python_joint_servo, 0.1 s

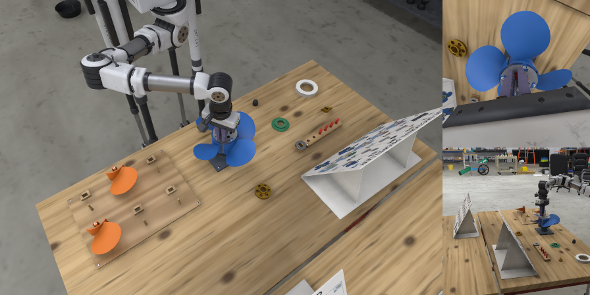R joints 69 101 -84 116 -77 90 108, 666 -70 137, 1 1 -100, -86 -51 -1, 9. Torso joints 638. Base. Camera 1177 -411 952, -48 32 -82, 57 82 -1
arm.servo_j([1.205, 1.765, -1.469, 2.033, -1.350, 1.565, 1.880])
arm.gripper.move(0.009)
torso.move(0.638)
base.move(0.000, 0.000, 0.000)

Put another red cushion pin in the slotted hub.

arm.servo_j([1.205, 1.765, -1.467, 2.032, -1.349, 1.566, 1.872])
arm.gripper.move(0.024)
